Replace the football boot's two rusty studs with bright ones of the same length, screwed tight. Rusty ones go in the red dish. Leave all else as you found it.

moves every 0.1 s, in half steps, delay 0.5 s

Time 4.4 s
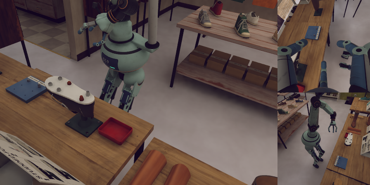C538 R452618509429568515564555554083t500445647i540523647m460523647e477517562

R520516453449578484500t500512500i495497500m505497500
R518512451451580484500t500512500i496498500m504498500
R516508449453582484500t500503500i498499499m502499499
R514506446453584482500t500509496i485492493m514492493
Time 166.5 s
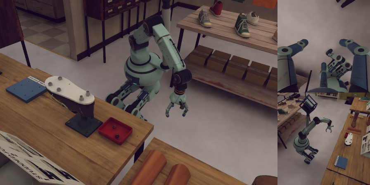C538 R573724495500600501409500541094t500445647i548528647m452528647e533619561

hold
R500512512500492502500t500509500i492495500m508495500
R497526526502482504500t500512500i490494500m510494500
R496546548506470506500t500511500i490494500m510494500
R498562564510460506500t500511500i490494500m510494500
R497576578514452509500t500512500i489494500m510494500
R495584584516448509500t500512500i489494500m510494500
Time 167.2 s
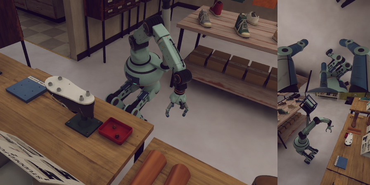C538 R573724495500600501409500541094t500445647i548528647m452528647e533619561

R495584586516448507500t500503499i496498499m504498499
R493588590518446505500t500506498i492496498m508495498
R493586588518448505500t500502500i498499500m502499500
R493588588520448503500t500506499i494497499m505497499
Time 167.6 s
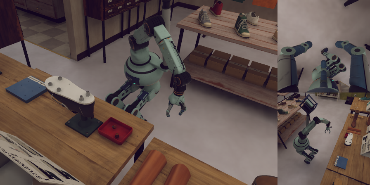C538 R573733505496600504402495521069t500458647i537521647m463521647e535620561

R495586586522450503500t500500501i500500501m500500501
R493586586522450501500t500502499i497498499m503498499
R493588584522452499500t500499501i502501501m499501501
R491590586522452499500
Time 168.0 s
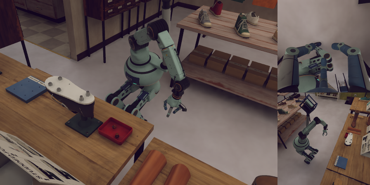C538 R572752524487598513403490480049t500467646i528516646m472516646e540625559

R491588584522454499500i502501501
R489590584524456497500t500499500
R489590580524460495500
R487594580524460495500
